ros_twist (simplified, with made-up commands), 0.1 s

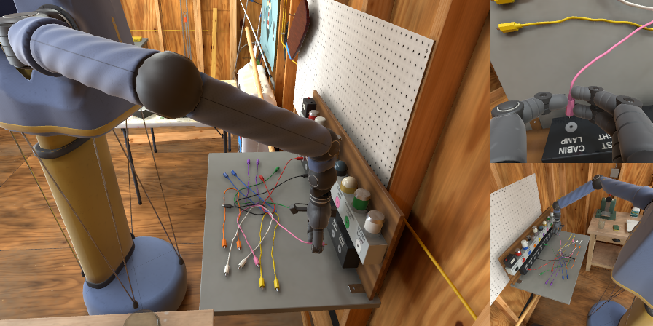R 917 -221 72, 6 2 -100, -10 99 1, 5, tips 0 -16 158, 15 8 161, -15 13 160. Base. Camera 874 -969 837, -21 81 -54, 97 26 1

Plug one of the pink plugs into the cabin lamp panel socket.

twist: {linear: {x: 0.076, y: -0.007, z: -0.086}, angular: {x: 0.00, y: -0.01, z: 0.57}}
gripper: {position: 0.000}
thumb: {thumb_x: 0.000, thumb_y: 0.000, thumb_z: 0.000}
index: {index_x: 0.000, index_y: 0.000, index_z: 0.000}
middle: {middle_x: 0.000, middle_y: 0.000, middle_z: 0.000}
cmd_vel: {linear: {x: 0.000, y: 0.000}, angular: {z: 0.00}}
